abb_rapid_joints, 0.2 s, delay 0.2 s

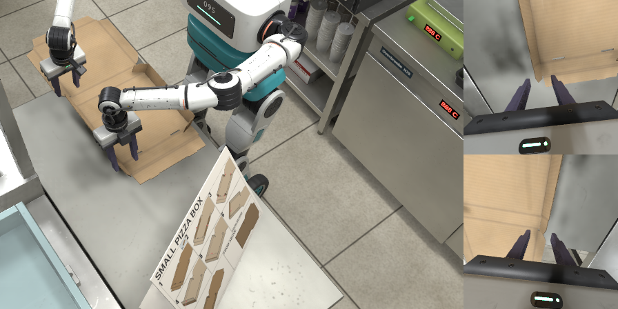R joints 100 30 -107 76 -83 87 -40, 544 -222 938, -3 -14 -99, 100 -10 -1, 55. L joints 99 9 -110 57 102 -86 -52, 582 114 939, 0 14 -99, -99 13 1, 55. Torso joints 373. Base. Camera 1094 879 2417, -44 -32 -84, -71 70 10
T_ROB_R: MoveAbsJ [99.8,30.1,-106.6,76.5,-83.4,87.4,-39.7], vmax, fine, tool0;
T_ROB_R: g_MoveTo 55.1;
T_ROB_L: MoveAbsJ [99.4,9.5,-109.7,57.3,102.0,-85.6,-51.8], vmax, fine, tool0;
T_ROB_L: g_MoveTo 55.4;
Set_torso [373.0];
Set_base [0.0,0.0,0.0];

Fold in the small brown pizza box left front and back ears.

T_ROB_R: MoveAbsJ [99.8,29.9,-107.0,76.7,-84.3,86.9,-38.5], vmax, fine, tool0;
T_ROB_L: MoveAbsJ [99.1,8.8,-109.9,56.5,101.3,-85.3,-51.3], vmax, fine, tool0;
Set_base [0.1,-0.1,0.0];
